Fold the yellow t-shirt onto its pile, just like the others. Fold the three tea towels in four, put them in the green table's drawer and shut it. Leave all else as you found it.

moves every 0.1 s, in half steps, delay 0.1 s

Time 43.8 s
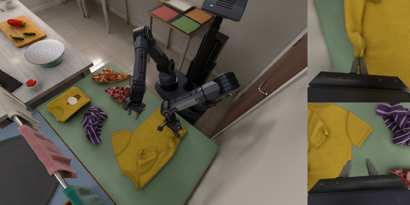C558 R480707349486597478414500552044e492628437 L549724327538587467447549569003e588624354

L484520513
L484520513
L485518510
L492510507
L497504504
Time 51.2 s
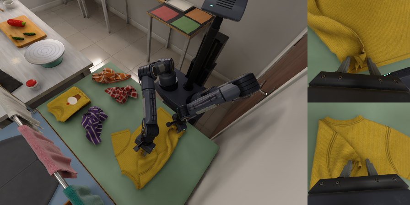C558 R495732300480594472419500559041e501653391 L552733341500600501464499593051e610622352

hold
hold
hold
R499498503500500500492 L501498502498500501490
hold
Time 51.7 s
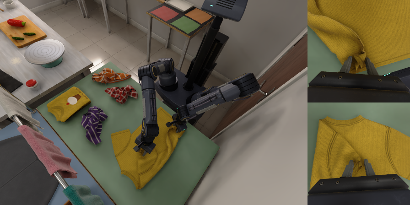C558 R495732300480594472419500559024e501653391 L552733341500600500464500593031e610622352

hold
L498498501
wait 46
R501498502500500500492 L501498502500500500490
hold
hold
hold
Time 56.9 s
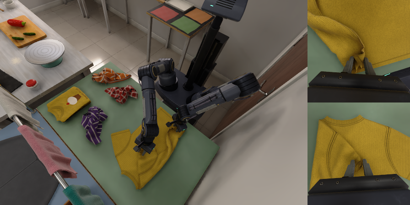C558 R495732300480594472419500559024e501653391 L552733341500600500464500593031e610622353

hold
L501500502500500500497
hold
hold
L499498503
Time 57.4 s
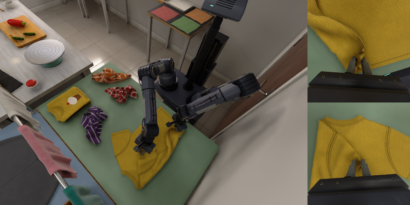C558 R495732300480594472419500559016e501653391 L552733341500600500464500593018e610622352

hold
hold
L501498502500500500503
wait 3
L499500503500500500497
hold
hold
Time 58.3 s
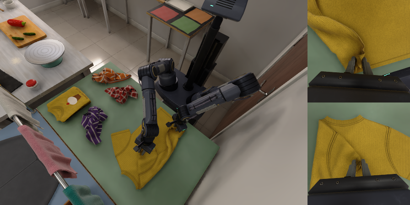C558 R495732300480594472419500559016e501653391 L552733341500600500464499593021e610622352

L501498502500500500496
hold
L501498502500500500503
hold
hold
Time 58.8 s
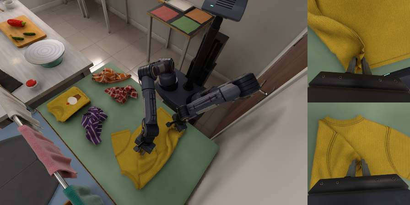C558 R495732300480594472419500559016e501653391 L552733341500600501464499593017e610622352

hold
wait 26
R499498503500500500493 L501498502499500498490
hold
hold
R501498502
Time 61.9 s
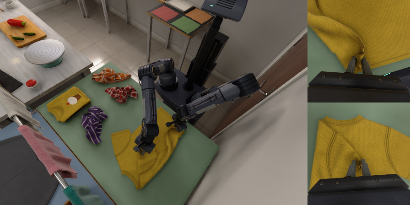C558 R495732300480594473419500559016e501653391 L552733341501600500464500593011e610622352

hold
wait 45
R501498502500500500495 L499498503498500501495
L499498503498500501495
L501498502500500500495
hold
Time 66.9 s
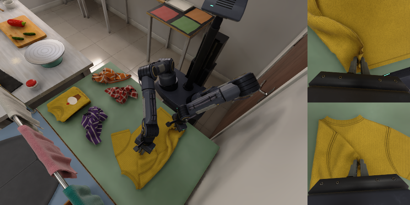C558 R495732300480594473419500559009e501653391 L552732341500600500464500593008e610622353

hold
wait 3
R499500503498500501490
hold
hold
hold
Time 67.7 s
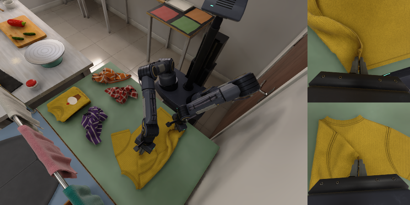C558 R495732300479594472419500559002e501653391 L552732341500600500464500593003e610622353

hold
hold
hold
hold
R501498502
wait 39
R501488497497500495500 L506490499493500499500
R501478493493500490500 L514482497486500496500
R497472490489500488500 L518476495483502493500
R497474490489500488500 L515476494483500493500
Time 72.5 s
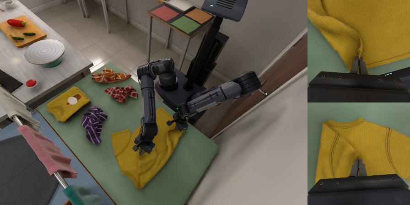C558 R495729299484594468419506559002e499653393 L555730340503600493465508593003e612620355

R499474489490500490500 L515476494483500493500
R501474488490500490500 L518476495483500493500
R500478491489500488500 L518478495483500493500
R496482493489500488500 L516482496482500492500
R496486493486498487500e470508516 L513488500480500493500
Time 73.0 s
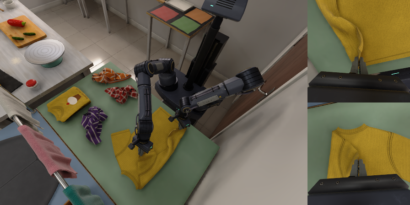C558 R494724296494591460421520558002e495652396 L559724339509597478466524591003e615619359

R493492492484496488500e465510519 L513492502478500494500
R492498493482496487500 L513498502477500492500
R493500495482496487500 L513500502477500492500
R493502495482494487500 L514502504479500491500
R493500495483494486500 L512500505480500493500
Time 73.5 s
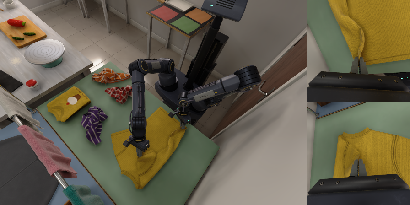C558 R492723294505585447422536550002e486654401 L562724339515590460468543584003e611618361

R493502495483496486500 L512502505479500491500
R492504498483496486500 L509504504478500494500
R491508500488496491500 L507508508484500495500
R490512503493498495500 L503512510491500496500
R491516505 L498516513
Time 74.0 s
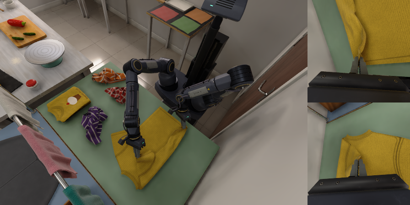C558 R490725293515577438424549543002e478659405 L564725340520582447471557577003e603619361

R490518507 L497520515
R487520509 L495522516
R489518508 L494520515
R494512506 L496512509
hold
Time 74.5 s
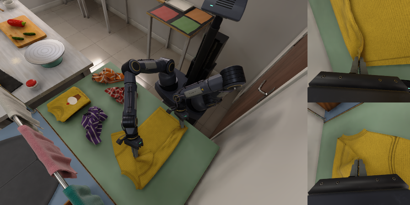C558 R487730294515577438424549543002e476661406 L562730343521582447471557577003e595620361

hold
R501498502
hold
R498498501501500502510 L501500502501498502505
R496500505511498508508 L499502507511496508500
R493502508520498516516 L495502512523494513513
R492504511523498522500 L494502515528492514500
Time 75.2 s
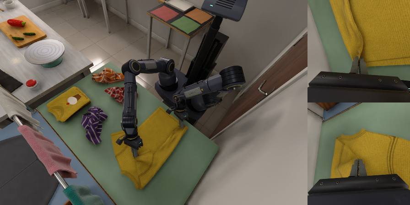C558 R486730295513580442422544545012e479660403 L562731344519585451468552579012e600619360

R489504513523498522511 L492502515528490514504
R484504516523500522500 L492504518529490516500
R482502517520500521500 L492502518528490514503
R481500519513500516500 L490502519526490513500
R477500521507500510500 L486502521522492511500
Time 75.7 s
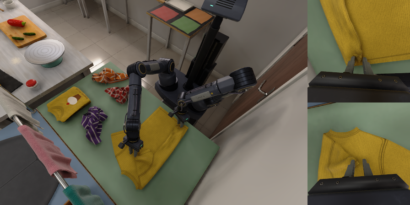C558 R483731298497591458416520550023e486657398 L560732348510596476456526586024e609619358

R475500525 L485502526513496507500
R477498524 L481500528
R478494523 L479498529
R482486521501500502504 L481494524503500501503
R491478521505500504500e497492511 L486486517505498502500
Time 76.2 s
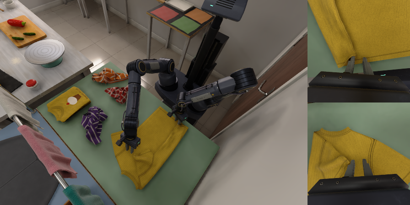C558 R476731303494592460415517551023e484655403 L555732354506598483452518586024e607619358

R498472517508500507507 L492476507509496504506
R500468513511500508500 L495468498510494506500
R503464514511500508505 L497464495512492505505
R503466514508500507500 L497464495512494505500
R500464516508500507500 L496464493512494505503
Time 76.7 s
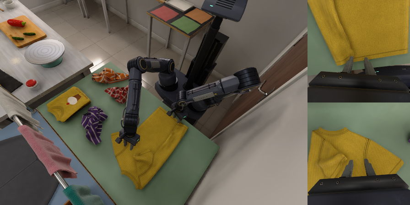C558 R476724307489594467415508551034e487651403 L553725355503600492448508585032e614619359

R500464516509500509500 L496464493512494505500
R500468513509500509500 L497466495511494503500
R502480508 L498478496
R502492504503500501503
hold
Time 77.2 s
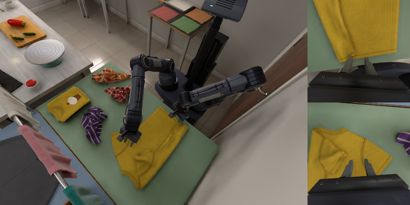C558 R476717310484595473414500552034e490648403 L552718353500600500445500583035e619619360

hold
hold
hold
hold
R492494527 L499486473497498504500
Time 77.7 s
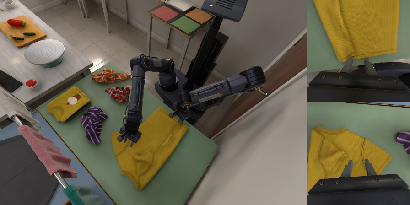C558 R476717310484595474414500552037e490649403 L552718353500600500445500583035e619619360

R486490553504502498500 L496474443495496507500
R482486567 L495468428493496508500
R484488563504502495500 L493470429495496507500
R482488564 L493470429495496507500
R482486564505502497500 L492470427493496508500
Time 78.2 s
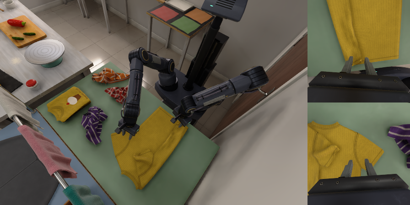C558 R472715323485596476415500553037e486642415 L551712338495600496442500582035e622619361

R483486566 L486472432493496508500
R484488563505502497500 L476476438493496508500
R484488563 L464482447493498508500
R487488564505502497500e490484549 L455486451493500508503
R493490563505502497500e493484547 L446490459493500508500
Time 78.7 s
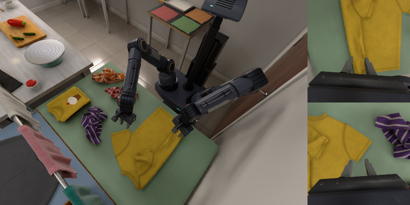C558 R468712339487597479416500554037e485636428 L545706321488599491440500580035e618620357

R501492561505502497500 L434494463492500511500
R511494558505500497500 L429498466492500511500
R519496556507500496500 L428498468492500511500
R527498554506500494500 L427498469491500509500
R536500553506500494500 L426496468491500509500
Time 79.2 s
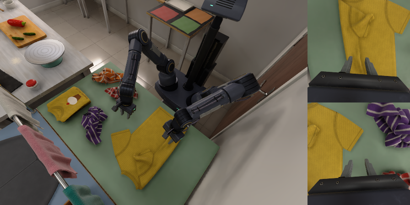C558 R469711354489598484416500555037e487631439 L527705311479597485440500580038e606623350

R541502551509500495500 L428496468492500511503
R547502549509500495500 L427498471492500511500
R549502548509500495500 L428502480492500511500
R550502550506500494500 L428504489494500510500
R547504549506500494500 L431508499495500507500
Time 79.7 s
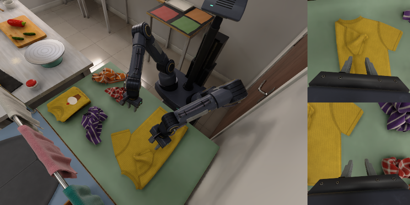C558 R480711367493599491416500555037e492626446 L508705304472594479440500580042e593627345

R550504550508500493500 L431512510496500505500
R549504548509500495500 L432516521496500505500
R552504545509500495500 L432518530496500505500
R550506539507500496500 L434518533496500505500
R551510531506500494500 L434520533497500504500
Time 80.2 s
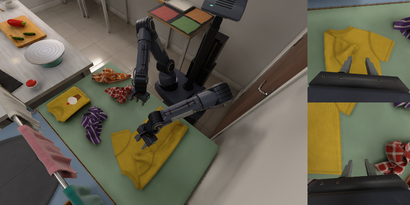C558 R493713379498600497416500555037e497623453 L490709308468592476440500580041e579632346

R553512522 L434520533497500504500
R556516515504500498500 L432520534497500504500e447528508
R558518507 L435520535497500506500
R559522500 L436520533
R561524494 L434522533497500504500
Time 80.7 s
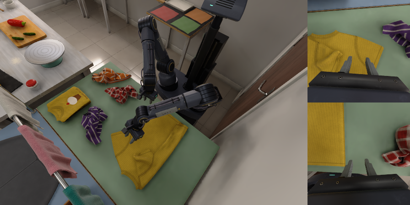C558 R506717383500600500416500555037e498622451 L473715317465590474440500580041e565639349

R558528494 L436526533497500504500
R555530493e490510465 L440532532496500505500
R553532492e490510460 L445534530
R547540495 L450544529
R538542495 L461548524
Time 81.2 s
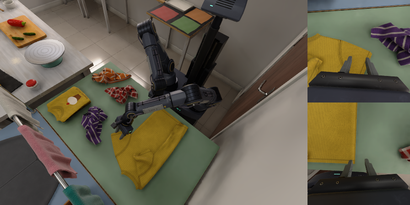C558 R520725381500600500416500555037e497624441 L457723324463589472440500580041e551649354

R523530497 L477536517
R508512498 L492512507
hold
hold
hold
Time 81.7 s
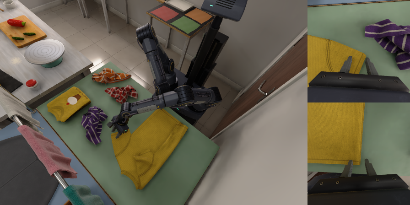C558 R524730380500600500416500555037e497625437 L452729327463588472440500580041e548653355

R503498501
R504498500
L504496498
R504498500
hold
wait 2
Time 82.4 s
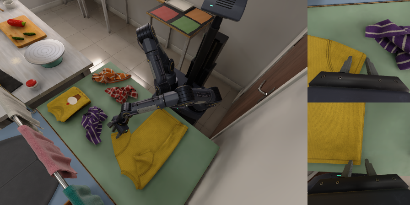C558 R524730380500600500416500555037e497625437 L452729327463588472440500580041e548652355

R501506502 L498506501
R500514504 L495514503
R500518504 L493518504
R500516504 L492514502
R500516504 L492514502
R500516504500500500493 L494514501501500502493
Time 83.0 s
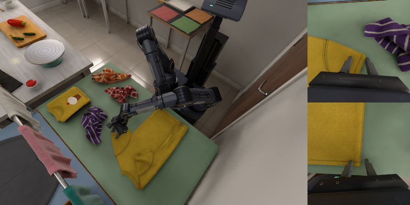C558 R524734381500600500416500555037e496626435 L451732327463588472440500580041e546656356

R503510501 L497508499
R504502498498500501487 L503502496500500500486
R505502497 L505502497
R506502499500500500485 L506502494500500500490
R506502499 L506500494
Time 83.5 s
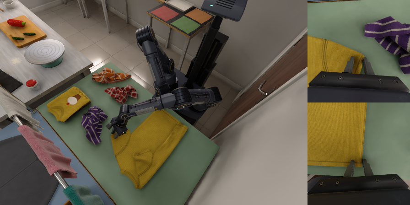C558 R524735381500600499416500555018e496626434 L450734327463588472440500580023e545656355

R506502499501500502495 L506500494500500500490
R508502498 L508502493
R508502498500500500496 L507502496500500500495
R507502496 L508500493
R507502496500500500495 L507500496500500500495
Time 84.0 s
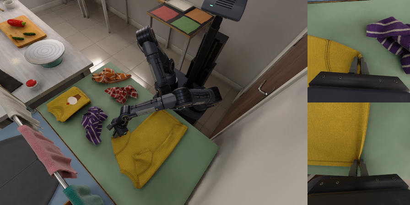C558 R526735380500600499416500555008e497626433 L451734325462588472440500580007e546656354

R507502496 L508502493
R508502498 L506502494
hold
hold
hold
